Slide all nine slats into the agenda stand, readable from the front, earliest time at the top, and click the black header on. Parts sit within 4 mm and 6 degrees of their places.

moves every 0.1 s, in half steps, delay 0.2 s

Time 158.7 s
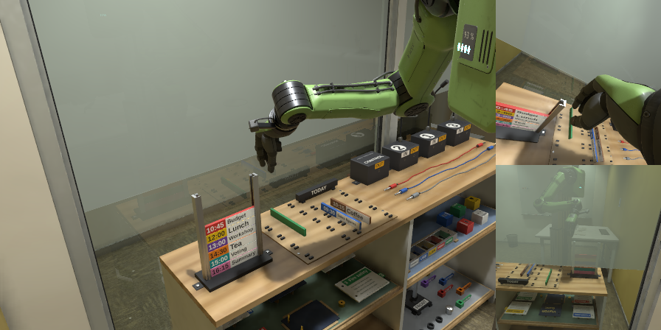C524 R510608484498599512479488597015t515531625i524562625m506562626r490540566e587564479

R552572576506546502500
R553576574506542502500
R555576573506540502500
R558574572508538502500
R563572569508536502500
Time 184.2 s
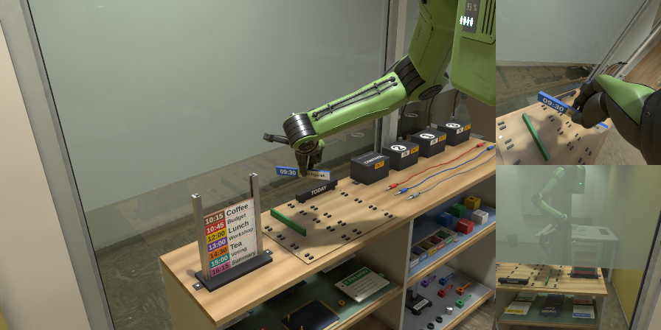C524 R525622512495598521533482593003t515537624i524556625m506555625r490539558e590556479

R416436454498454501500
R415440449497452503500
R416446445497450503500
R419458442498448501500
R425470438498448501500
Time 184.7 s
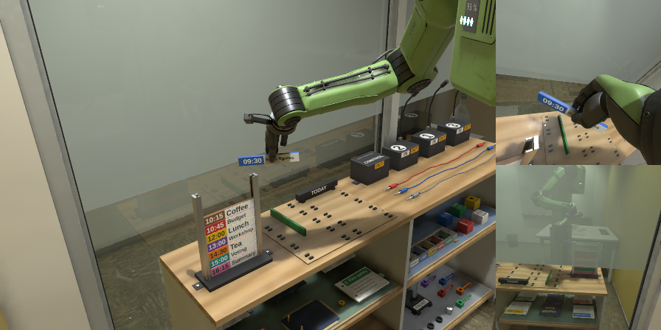C524 R502606499486598515491484598003t515537624i524556625m506555625r490539558e584554481

R430488433497450503500
R435500430494450505500
R449512434494458505500
R462516447494468505500
R477516464497480503500
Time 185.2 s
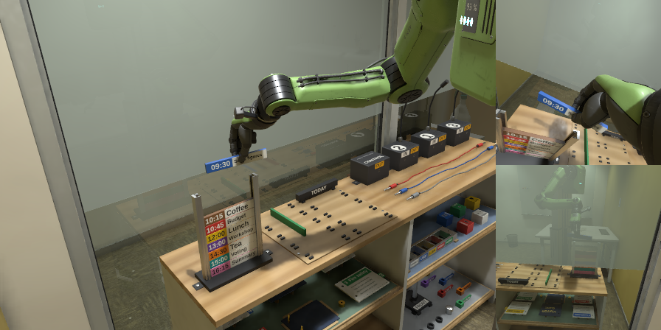C524 R485603482479598504450486586003t515537624i524556625m506555625r490539558e580561475

R489510480498490501500
R497506491
hold
hold
hold
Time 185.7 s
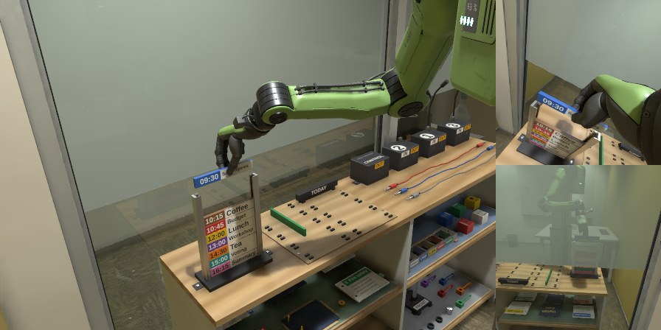C524 R481605477478598500442487581003t515537624i524556625m506555625r490539558e580564471

hold
R501504498500498500500
R501508498
R502514499498500499500
R500518500498500499500
R500518500498500499500
R500518500498500499500
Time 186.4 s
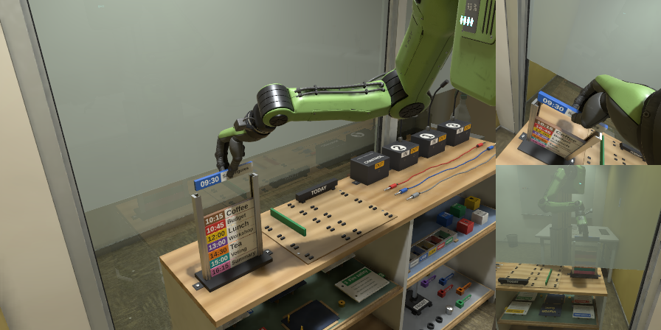C524 R482607476478598499442488581003t515537624i524556625m506555625r490539558e580565470

R500518500498500499500
R500518500499500498500
R498512499
R498506499
hold
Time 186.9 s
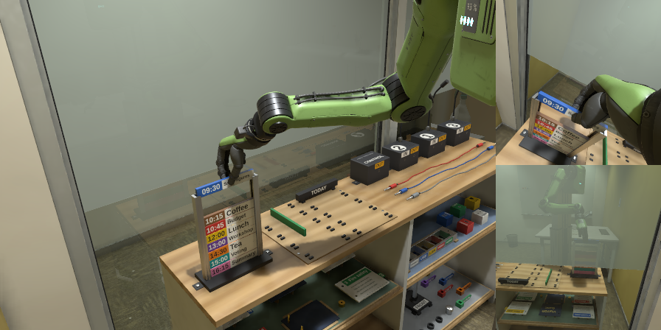C524 R482612477480598498442490581003t515537624i524556625m506555625r490539558e580567468

hold
hold
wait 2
R501504498
R501518498e500518500
R500536500e500536500
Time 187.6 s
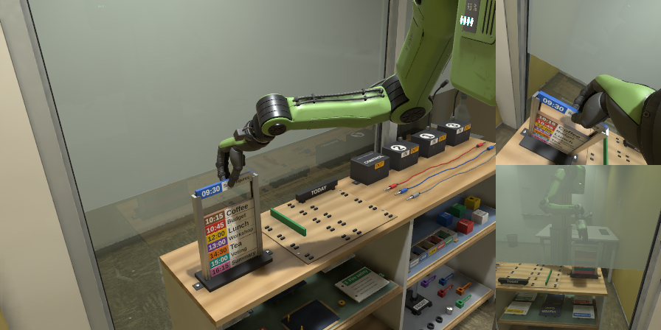C524 R481613477480598497442490581003t515537624i524556625m506555625r490539558e580567468

R500548500e500546500
R500548500e500546500
R501542498e500544500
R501528498e500532500
hold
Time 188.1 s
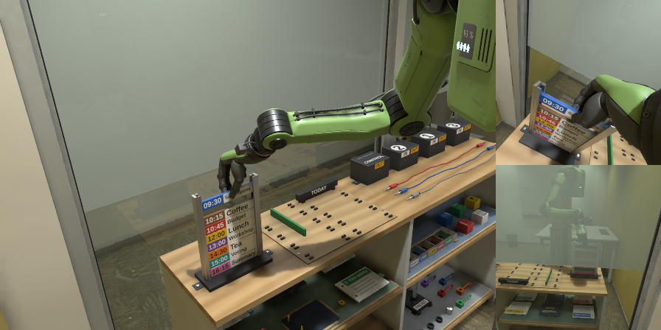C524 R482624477480598497442490581003t515537624i524556625m506555625r490539558e580578468

R500502500
hold
hold
Rt501512496i499495498r500499501
Rt500505498i500498499m500498499r500499500
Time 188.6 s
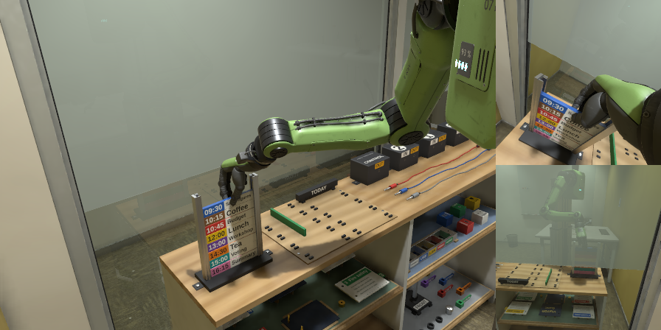C524 R482625476480598498442490581004t515537624i524556625m507556625r490538558e580580468

Rt500499500i500501500m500501500r500501500
Rt500498500i500502500m500502500r500501499
Rt500497500i500503500m500503500
Rt500497500i500503500m500503500
Rm500503500r500500501
Ri500502500m500503500r500500504
Rr500500505
R498494499t500499500r500501505
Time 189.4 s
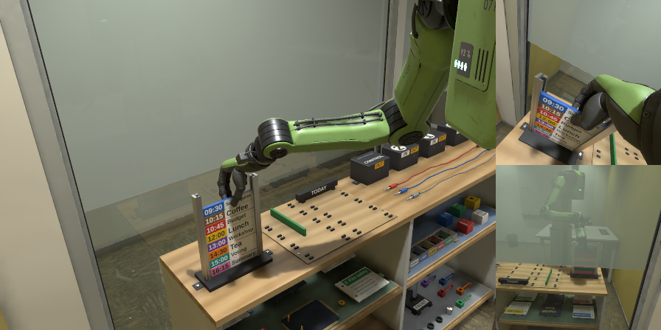C524 R482626477480598498442490581013t515533624i524561625m507560625r490539559e580580468

R498488499r500501504
R501478498501500502500r500501503
R501472498503500503500
R502472499
R500474500504500501500
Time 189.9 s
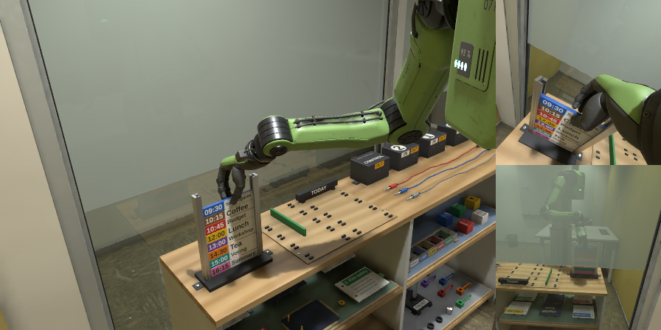C524 R481622476479598499442489580014t515532624i524561625m507562625r490540565e580578470

R500484500502500501500
hold
hold
R502478492499502504500
R505460483498504508500
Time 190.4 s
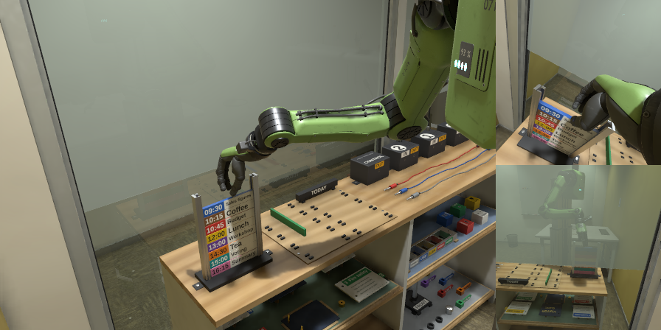C524 R481618476478598500442487580014t515532624i524561625m507562625r490540566e580577471

R511468478493510508500
R515490477488514507500
R511500485490510505500
hold
hold
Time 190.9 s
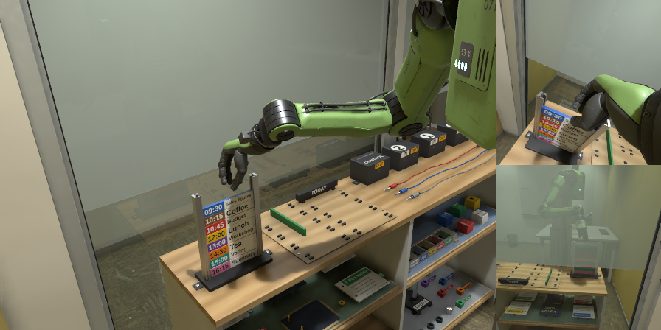C524 R484612472472596496449488585014t515532624i524561625m507562625r490540566e582576472

hold
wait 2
R498492499e501492498
R500480500e501480498
R500476500e500474500
R500482500e500482500
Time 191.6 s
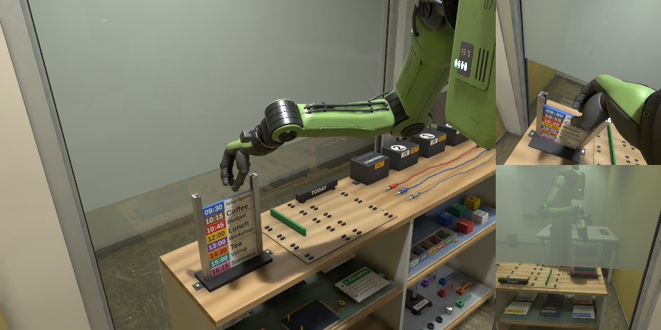C524 R483611472471596496449489585014t515532624i524561625m507562625r490540566e582574472

R500494500
hold
hold
hold
hold
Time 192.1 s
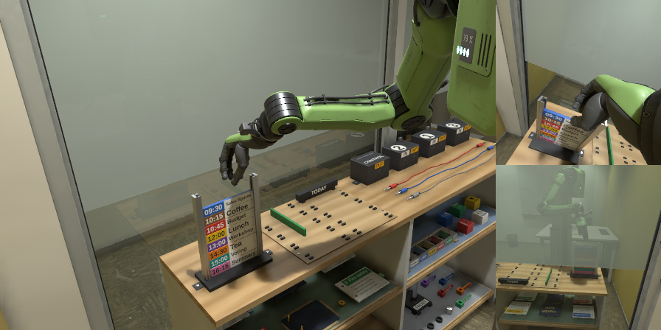C524 R484609472472596496449489585014t515532624i524561625m507562625r490540566e582572472

B500500503
B500500513
B500500526
R499500498 B500500540
R497500495 B500500551
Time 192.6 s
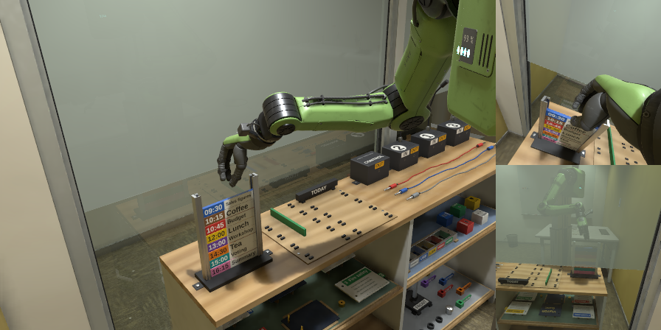C524 R480609468472596495446489584014t515532624i524561625m507562625r490540566e579572472

B500500560
R499500498500500500500 B500500568
B500500574
B500500578
R499498498 B499500579
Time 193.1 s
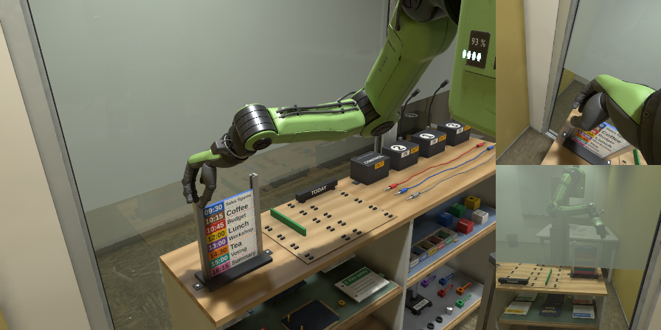C524 R462609439474596488429489570014t515532624i524561625m507562625r490540566e557573465

B499500578
B499500575
R502500501 B500500569
B500500561
B500500552
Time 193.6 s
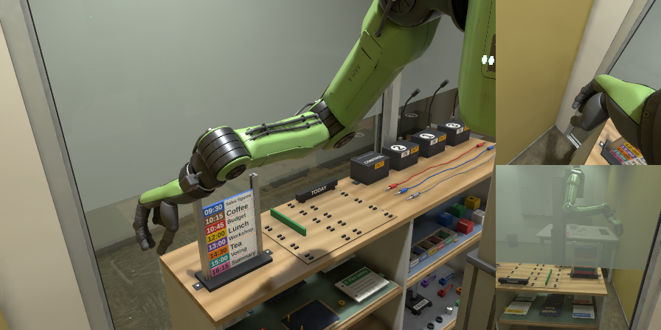C524 R450608399478596482413489548014t515532624i524561625m507562625r490540566e534573450

B499500541
R501500502 B499500529
B500500516
R503500505 B498500505
B490500502
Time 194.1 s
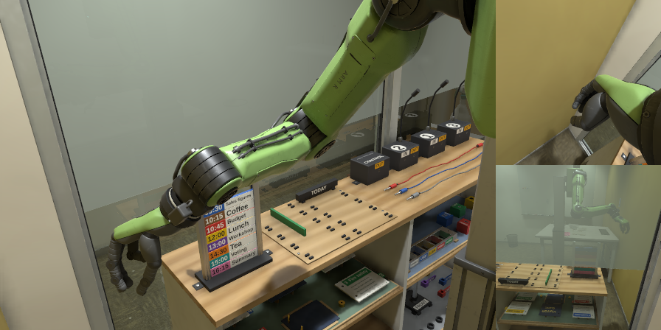C524 R448609380480596479407489535014t515532624i524561625m507562625r490540566e525573441

B478500505
B467500510
R507494504 B457500515
B448499518
B441499520
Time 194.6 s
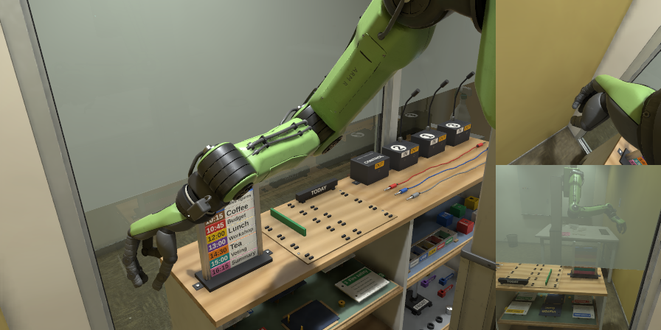C524 R460609387481596479406489533014t515532624i524561625m507562625r490540566e533572449

B436499520
R502500501 B432498520
R502498501 B431498521
B431498520
B433498518
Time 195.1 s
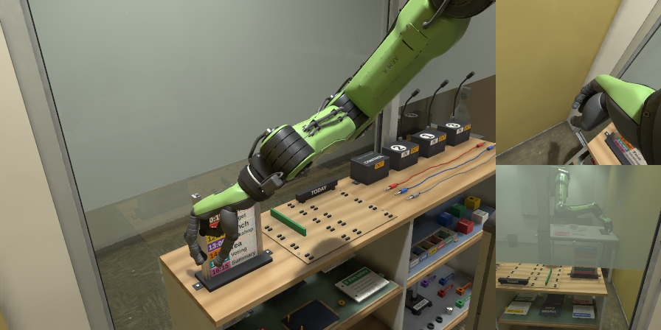C524 R485608400482596477404489527014t515532624i524561625m507562625r490540566e554572466

B438498517
R498502499 B445499514
R498502499 B452499511
B461499509
B472499507
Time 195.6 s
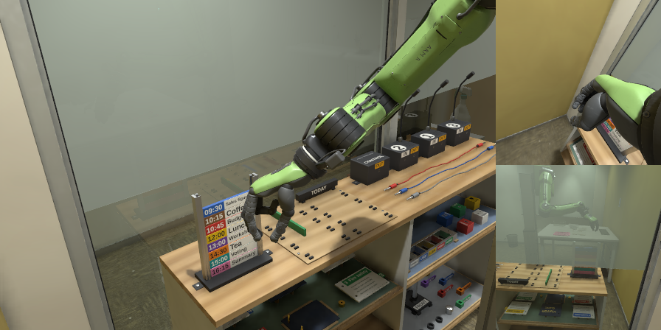C524 R505608413483596476403489522014t515532624i524561625m507562625r490540566e571572485

B483499503
hold
hold
hold
hold
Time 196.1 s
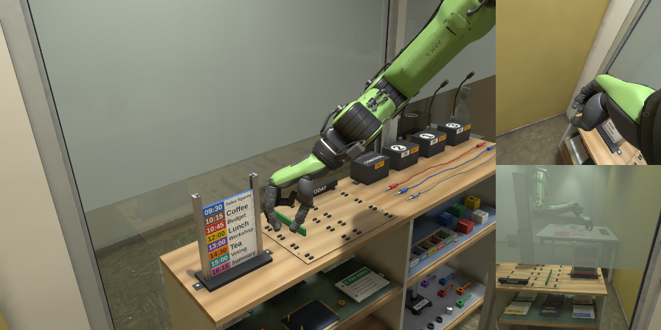C524 R510608417484596476403489520014t515532624i524561625m507562625r490540566e576572490

hold
R504514516502496501500 B500500500
R503534532506492500500
R505560554511484499500
R510576572513478498500
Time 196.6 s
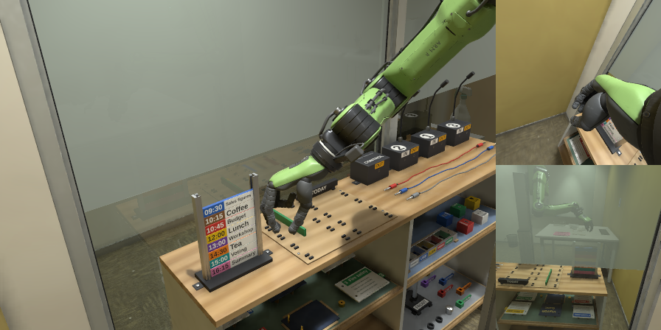C524 R510612419484596478402488517014t515532624i524561625m507562625r490540566e577571493

R514580584513476498500
R515578588514474496500
R517574589514474496500
R516570591512474493500
R517566595511474493500
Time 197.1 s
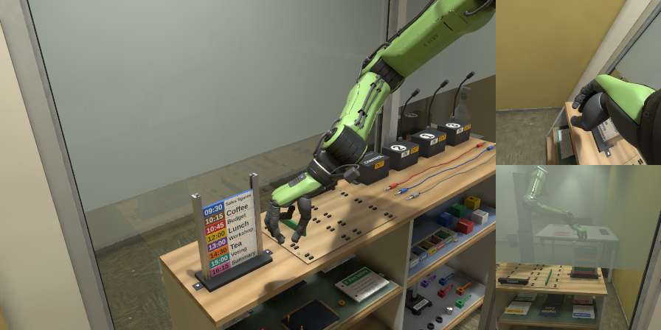C524 R514632441491599487401490494014t515532624i524561625m507562625r490540566e579559508

R518562599511474493500
R515556601510474495500
R514550605510474495500
R512544606509476497500
R511540608509478498500
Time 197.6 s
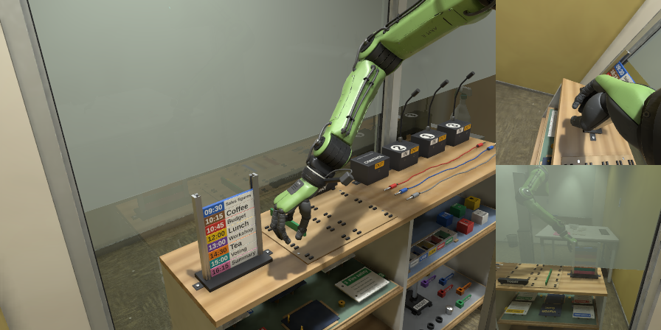C524 R518648468498600495405497470014t515532624i524561625m507562625r490540566e580550515

R511536610508478500500
R512534612510478503500
R514530611509480505500
R518526608508482507500
R519522589508484507500
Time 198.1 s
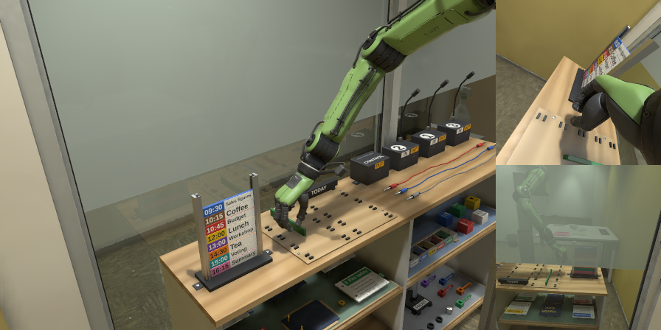C524 R521657497498600503413499451014t515532624i524561625m507562625r490540566e583550517

R520518567506488506500
R515514540505492506500
R508508521
hold
hold
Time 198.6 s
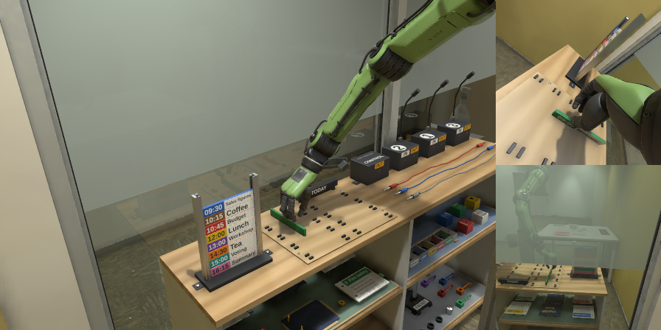C524 R525662513492599507418498443014t515532624i524561625m507562625r490540566e587555515

hold
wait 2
R500510500503500503500
R498520499504500507500
R498524499502500507500
R501522498502500507500
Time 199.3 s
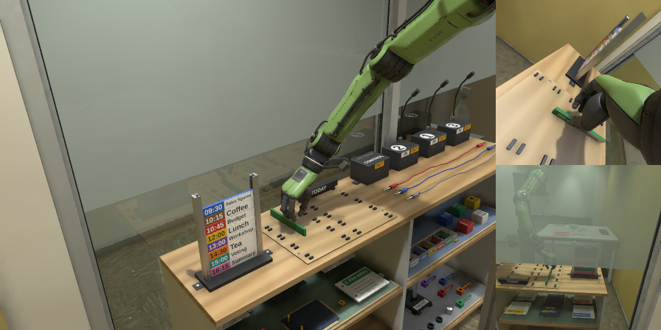C524 R525663514491599508418497443014t515532624i524561625m507562625r490540566e587558513

R502520501503500505500
R502520499503500505500
R500516500
R501512498501500502500
hold
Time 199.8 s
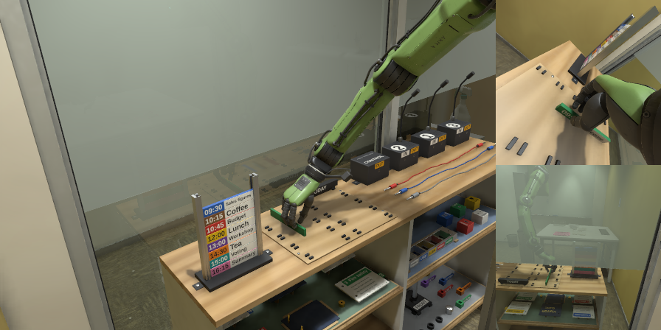C524 R525669513486598510418494443014t515532624i524561625m507562625r490540566e588564508

hold
hold
hold
Rt500503500i500497500m500496500
Rt500504500i500496500m500495500
Rm500495500
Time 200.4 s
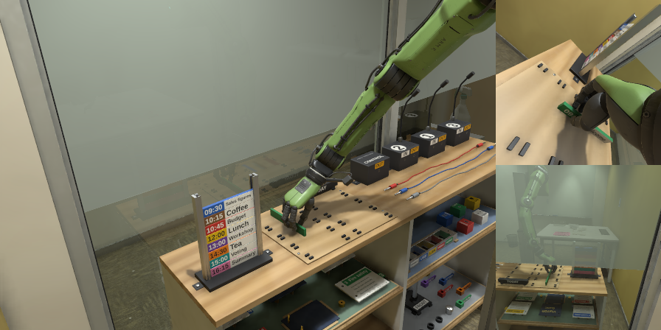C524 R525670513485598511418494443011t515533624i524560625m507560625r490540566e588565507

Rt500503500i500496500m500495500
Rt500503500i500496500m500495500
Rt500499500i500496500m499500500
Rt500501500i499500500m500498499
Rt500507498i499498499m500496498r500500499
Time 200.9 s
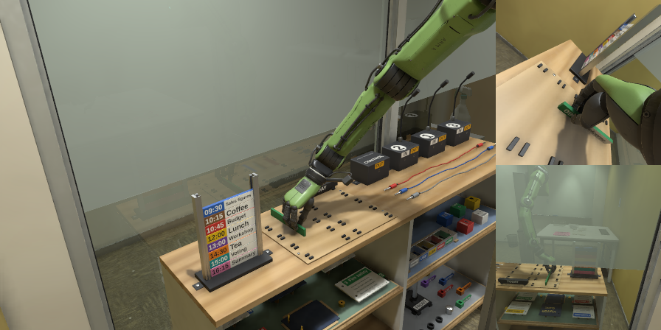C524 R525670513485598511418494443006t515534625i524555626m506556626r490540566e588565507

Rt501513496i499496498m500494497r500500497
Rt501515495i499494498m499493497
Rr500500497
R500494500501500498500m499492497r500500497
R498486499501500496500
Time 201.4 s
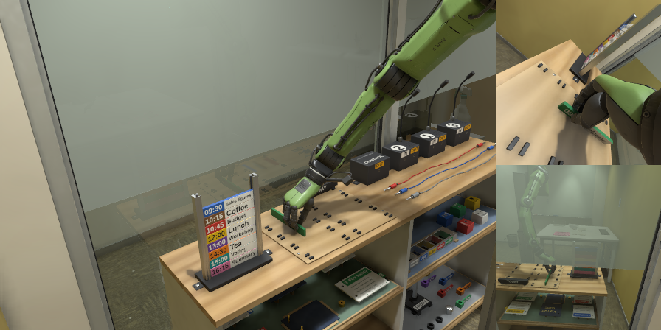C524 R525670513485598511418494443003t515536624i524555625m506555625r490540562e588565507

R498478501504500495500r500500497
R498472499505500491500
R498466499505500491500r500501497
R499464498505500491500
R499468498505500491500
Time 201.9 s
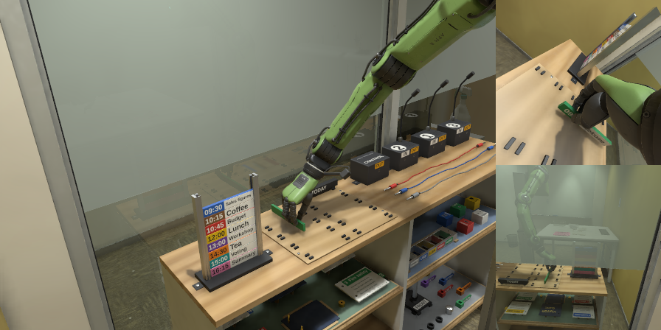C524 R524664513491599514418500443003t515536624i524555625m506554626r490540558e587557514

R499472498504500493500r500501499
hold
R500494500
Rr500502499
hold
